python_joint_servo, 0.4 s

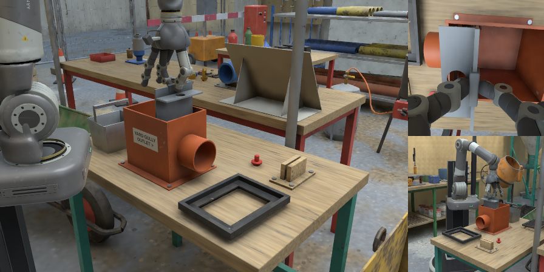R joints -10 -1 20 114 -23 80 -119, 412 204 285, 0 -1 -100, -59 81 -1, 6, tips 0 -18 174, 30 100 175, 0 11 176, -30 100 175. Torso joints 644. Base. Camera 298 -865 545, 17 91 -37, 98 -19 -1
arm.servo_j([-0.177, -0.025, 0.350, 1.991, -0.400, 1.398, -2.070])
arm.gripper.move(0.006)
arm.move_thumb(0.000, -0.018, 0.174)
arm.move_index(0.030, 0.100, 0.175)
arm.move_middle(0.000, 0.011, 0.176)
arm.move_ring(-0.030, 0.100, 0.175)
torso.move(0.644)
base.move(0.000, 0.000, 0.000)

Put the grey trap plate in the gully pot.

arm.servo_j([-0.187, 0.063, 0.355, 2.125, -0.344, 1.127, -1.942])
arm.gripper.move(0.000)
arm.move_thumb(0.000, -0.004, 0.168)
arm.move_index(0.030, 0.099, 0.175)
arm.move_middle(0.000, -0.013, 0.164)
arm.move_ring(-0.030, 0.099, 0.175)
